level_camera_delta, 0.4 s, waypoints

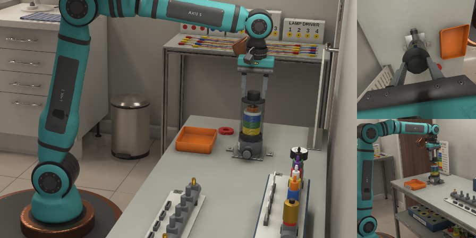R 253 564 1803, 0 100 0, -98 0 19, 52. Camera 767, 1 34 94, 100 -2 0

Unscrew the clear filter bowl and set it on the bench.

R500500500500610500500
